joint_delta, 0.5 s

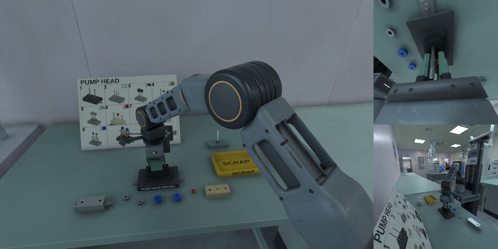R joints -38 42 80 0 57 125, 484 336 70, 1 0 -100, 100 6 1, 15. Torso joints 456. Base. Camera -86 253 544, 87 -3 -49, -5 -100 -2

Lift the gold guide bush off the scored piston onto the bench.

R500478489500533499485 B500500500
